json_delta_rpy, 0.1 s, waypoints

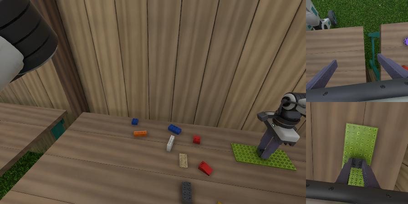R 601 -419 30, 0 0 -100, 100 -8 0, 30. L 329 501 256, 0 0 -100, 0 100 0, 128. Base. Camera 158 10 552, 83 9 -56, 11 -99 0

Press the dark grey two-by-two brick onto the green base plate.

{"right": {"position": {"x": -0.1, "y": -0.2, "z": -5.3}, "rotation": {"roll": -0.1, "pitch": 0.4, "yaw": 0.2}, "grip": 0.00}, "left": {"position": {"x": 0.1, "y": 0.0, "z": -0.1}}, "base": {"forward": -0.2, "left": 0.1, "turn_left": 0.0}}
